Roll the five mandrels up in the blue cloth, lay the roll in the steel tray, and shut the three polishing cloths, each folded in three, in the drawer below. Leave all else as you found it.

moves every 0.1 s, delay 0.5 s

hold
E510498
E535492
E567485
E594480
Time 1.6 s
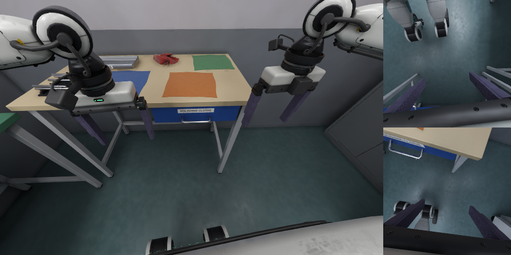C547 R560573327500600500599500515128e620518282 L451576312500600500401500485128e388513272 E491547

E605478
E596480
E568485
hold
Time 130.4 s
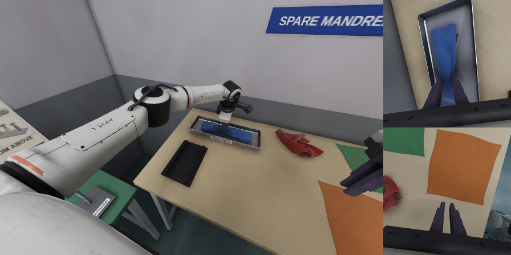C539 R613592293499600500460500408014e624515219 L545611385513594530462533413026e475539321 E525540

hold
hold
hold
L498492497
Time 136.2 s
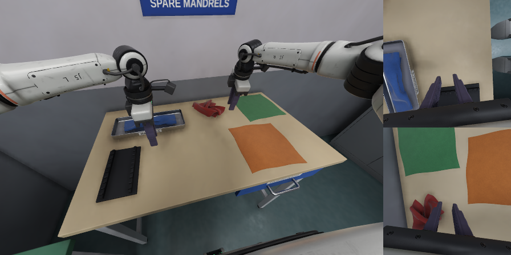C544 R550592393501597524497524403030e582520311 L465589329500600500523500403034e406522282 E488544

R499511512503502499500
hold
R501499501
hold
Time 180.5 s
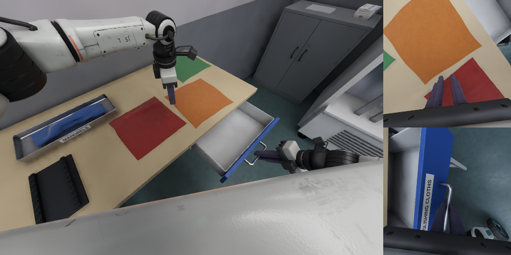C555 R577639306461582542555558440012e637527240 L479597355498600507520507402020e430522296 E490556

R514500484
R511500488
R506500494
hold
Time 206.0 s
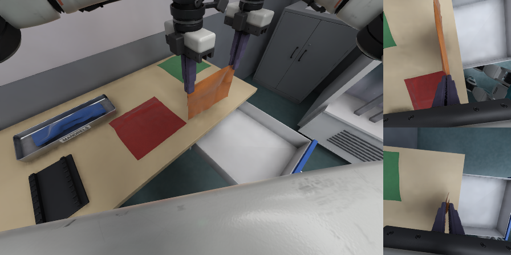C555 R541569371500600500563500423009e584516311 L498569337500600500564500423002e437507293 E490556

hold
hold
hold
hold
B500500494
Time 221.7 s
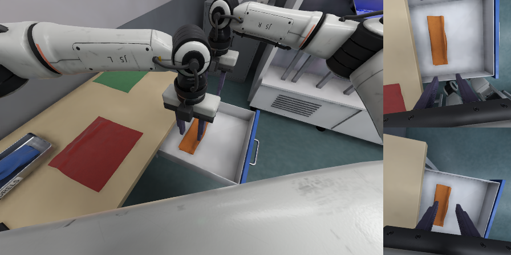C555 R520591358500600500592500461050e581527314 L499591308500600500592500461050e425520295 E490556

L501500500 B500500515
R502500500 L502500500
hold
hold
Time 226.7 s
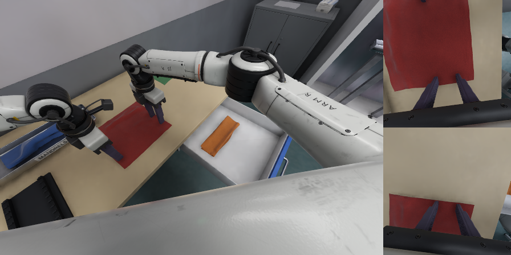C555 R461612342500600501578500438050e529538311 L427612300500600500579500438050e370532253 E490556

R500504500499500500496 L499503500500500500495
hold
R500504500500500500500
L499502500
R500504500500500500494 L499502500500500500495
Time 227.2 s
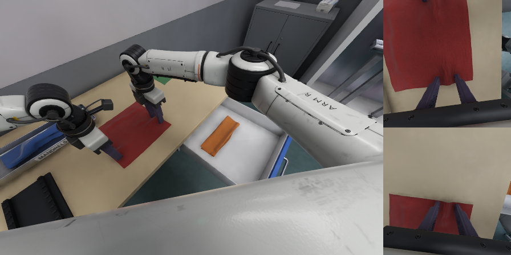C555 R461612342500600501578501438043e529537311 L427612300500600500579500438044e370532253 E490556

hold
L500503500
hold
R500504500500500500495 L500503500500500500495
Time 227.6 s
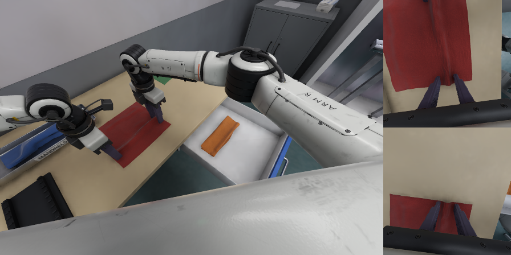C555 R461612342500600501578500438039e529537311 L427612300500600500579500438039e370532253 E490556

hold
hold
hold
R500504500499500500495 L499502501500500500495
hold
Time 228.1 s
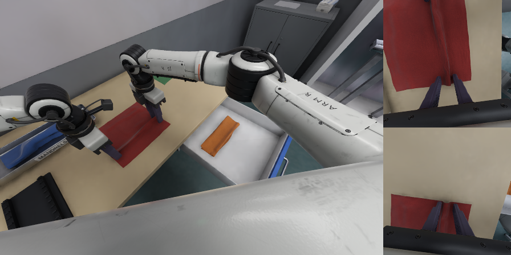C555 R461612342500600501578501438029e529537311 L427612300500600500579500438029e370532253 E490556

L499503500
R500505500
R500504500500500500495 L500503500500500500495
hold
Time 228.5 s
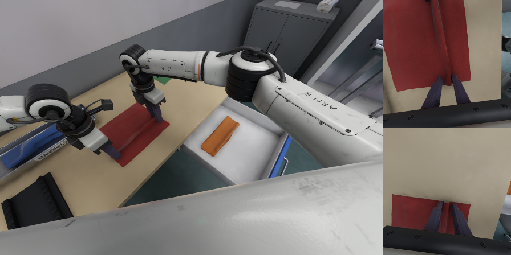C555 R461612342500600500578500438024e529537311 L427612300500600500579500438024e370532253 E490556

hold
R500505500
R500504500500500500495 L499503501499500500495
hold
L499503500500500500500
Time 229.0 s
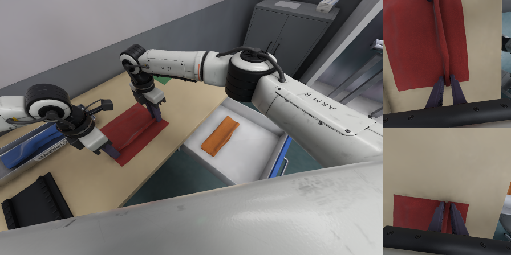C555 R461612342500600501578501438019e529537311 L427612300500600500579500438019e370532253 E490556

R500505500
R500505500499500500495 L500502500500500500495
R500504500
L499503501
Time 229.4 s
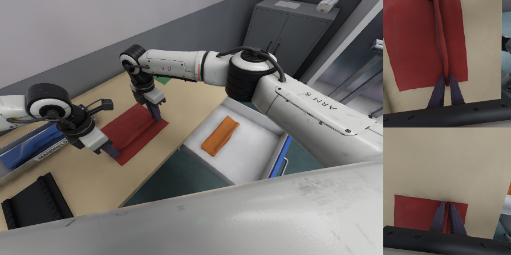C555 R461612342500600501578501438014e529537311 L427612300500600500579500438014e370532253 E490556

hold
R500505500500500500496 L500503500500500500496
hold
hold
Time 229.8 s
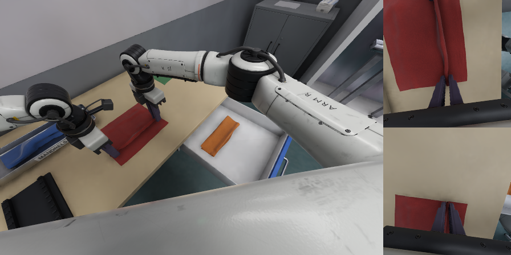C555 R461612342500600500578500438010e529537311 L427612300500600500579500438011e370532253 E490556

R500504500
L500503500500500500495
hold
hold
R500505500
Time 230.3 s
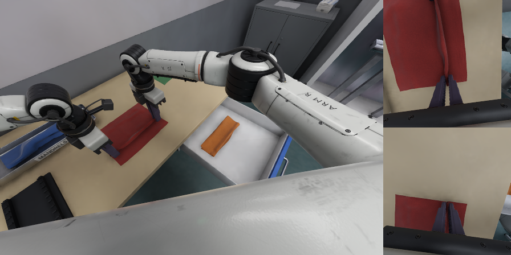C555 R460612342499600501578501438008e529537311 L427612300500600500579500438010e370532253 E490556

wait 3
R500504500
hold
hold
R500499500 L500498500
R500493500499500499500 L500492500500501499500
R499485501 L499484501
R498480501 L499480500
R499479501 L499479501
R499478501 L499478501
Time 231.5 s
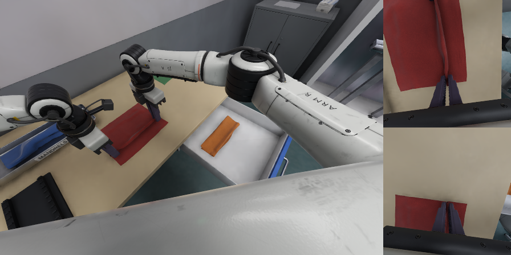C555 R460612342500600501578501438008e529537311 L427612300500600500579500438008e370532253 E490556

R499473500 L499473501
R499469500 L499469501
R499467501 L499467501
R500467501 L500467501499499500500
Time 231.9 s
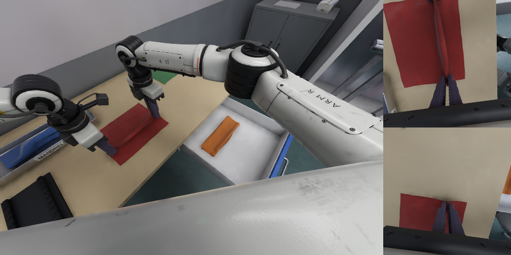C555 R460605342500600500578500438008e528533310 L427605300500600500578500438008e370529251 E490556

R502469501500499500500 L503469501
R505471501 L507472500500499500500e505485506
R507472502500499500500 L509473500500498500500
R508474502500498500500 L511474500500498500500
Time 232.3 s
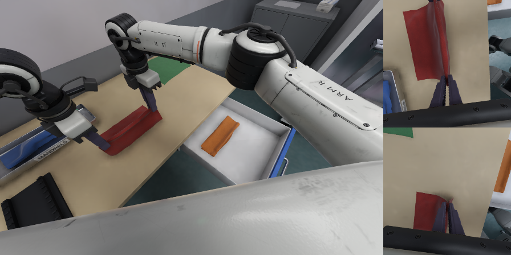C555 R460593342500600500578500438008e527526310 L426592301501600500578500437008e370525251 E490556

R512481504500496500500 L517480500500497500500
R515487506499495500500 L523487501499495500500
R517490507499494500500 L526490502499494500500
R518491508500494500500 L527491502500494500500
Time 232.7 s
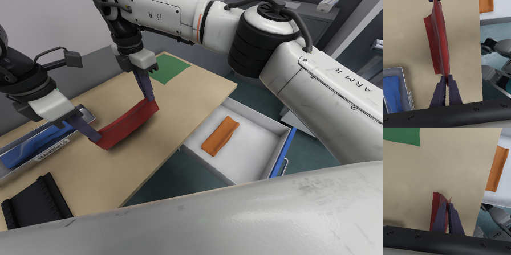C555 R461579343500600500579500439008e528519309 L428579301501600500579500439008e371519253 E490556

R520494507500494499500 L530494502501494500500
R523498507500494499500 L534498502500494499500
R525501508500493500500 L536501503500493499500e522490522
R525501508500493500500 L536501503500493500500
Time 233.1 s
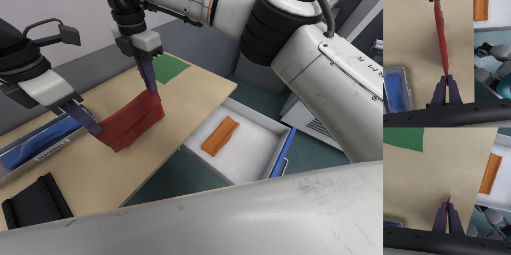C555 R468571345500600499583500445008e533516311 L438570301500600499583499445008e376515260 E490556

R524500507499493500500 L536500503500493500500
R523500507499493499500 L536500503500493499500
R523501507500494499500 L536500503501493499500
R524501507500494500500 L536500503501493500500
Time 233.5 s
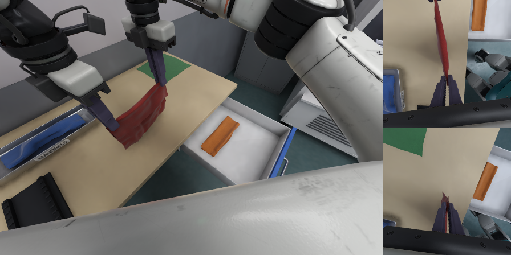C555 R478569348500600500589500454008e543515313 L453569302500600500588500453008e385510270 E490556

R524500507500493500500 L536500503500493500500
R524500508500493500500 L536500503500494499500
R524500508500493500500 L535500503500494499500
R524500507500493500500 L536500503500493499500
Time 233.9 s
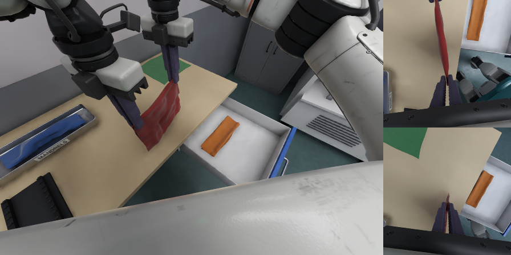C555 R488569352501600500593499463008e552516315 L469568303500600500593500463008e398507279 E490556

R524500507500493500500 L536500504500493500500
R522500507500494499500 L533500503501494500500
R513500504 L520500502501496499500
R504499501500499500500 L506500501
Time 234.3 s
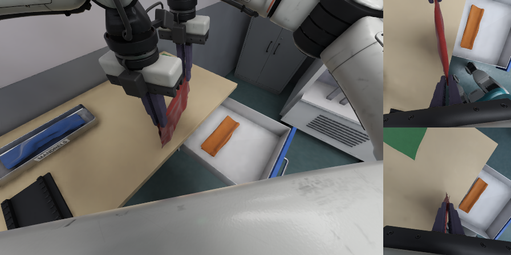C555 R498569355500600500596500472008e561517316 L483568304500600500596500472008e412504286 E490556

hold
hold
hold
hold
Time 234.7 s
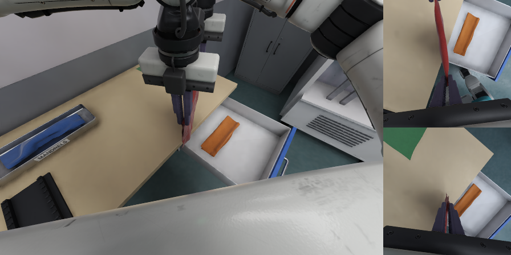C555 R507569357500600500598500481008e567517315 L497568305500600500598500481008e424503290 E490556

hold
hold
hold
hold
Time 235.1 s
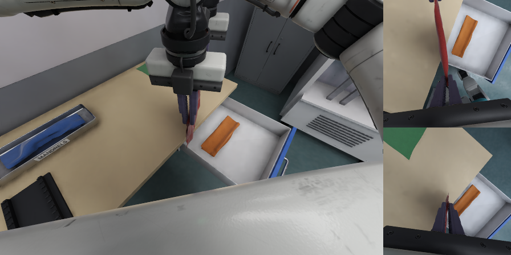C555 R508569357500600500598500482008e568517315 L498568305501600500598499482008e424503290 E490556

hold
hold
hold
hold
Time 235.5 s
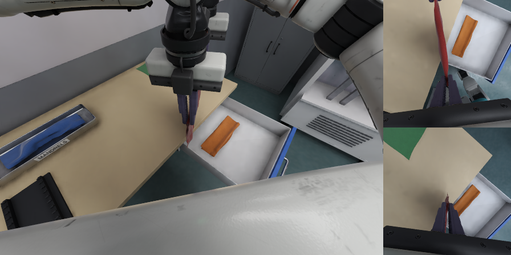C555 R508569357500600500598500482008e568517315 L498568305501600500598499482008e424503290 E490556

hold
hold
hold
hold
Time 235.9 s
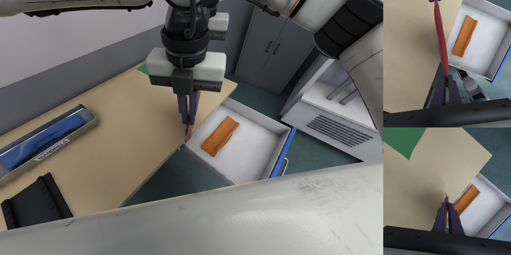C555 R508569357500600500598500482008e568517315 L498568305501600500598499482008e424503290 E490556

hold
hold
hold
hold
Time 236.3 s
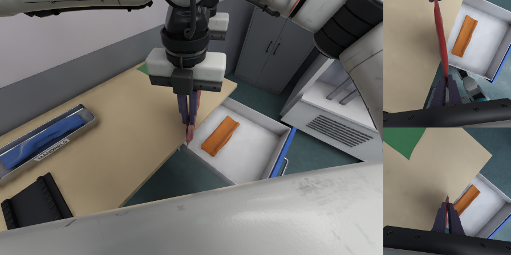C555 R508569357500600500598500482008e568517315 L498568305501600500598499482008e424503290 E490556

hold
hold
hold
hold
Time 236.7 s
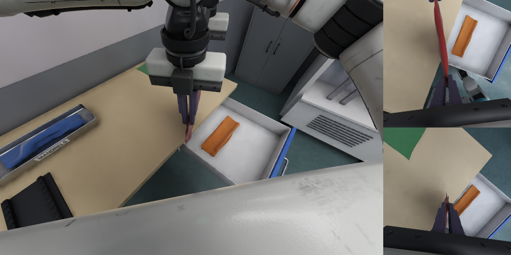C555 R508569357500600500598500482008e568517315 L498568305501600500598499482008e424503290 E490556

hold
hold
hold
hold
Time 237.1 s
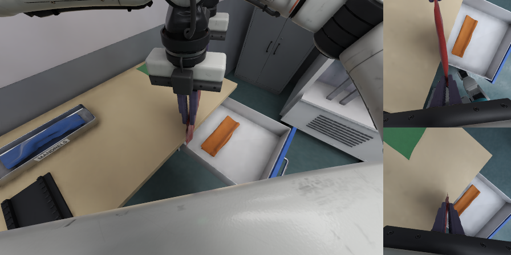C555 R508569357500600500598500482008e568517315 L498568305501600500598499482008e424503290 E490556

hold
hold
hold
B500500497
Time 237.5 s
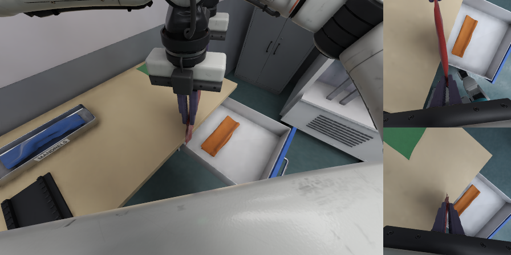C555 R508569357500600500598500482008e568517315 L498568305501600500598499482008e424503290 E490556

B500500487
B500500473
L502500500 B500500459
R502500500 B500500447
B500500438
R501500500 B500500432
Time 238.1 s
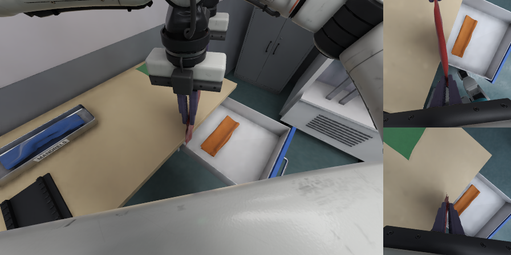C555 R508569357500600500598500482008e567517316 L498568305501600500598499482008e423503289 E490556

B500500430
B500500431
B500500435
B500500443
